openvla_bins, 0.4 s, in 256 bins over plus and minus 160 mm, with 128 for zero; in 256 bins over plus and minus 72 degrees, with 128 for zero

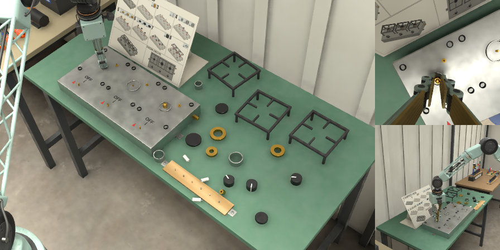R -345 -259 1978, 6 63 77, 24 74 -62, 13. Camera 1435, -6 -63 -78

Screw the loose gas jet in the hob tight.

128 128 128 132 168 177 0
